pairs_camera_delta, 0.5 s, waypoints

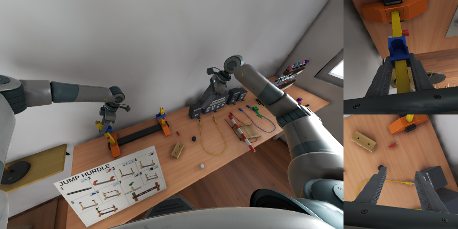R 192 -74 705, -34 60 73, 9 -75 66, 60. L -421 90 698, -52 73 44, 43 67 -60, 35. Base. Head -9 48. Camera 789, 0 -66 -75

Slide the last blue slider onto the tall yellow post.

R: position x=+0 y=+0 z=+0 rotation rx=+0.0 ry=+0.1 rz=-0.1 | L: position x=+1 y=+32 z=+35 rotation rx=+0.2 ry=+0.2 rz=+0.0 grip=-35 | base forward=+0 left=+0 turn_left=+0.0
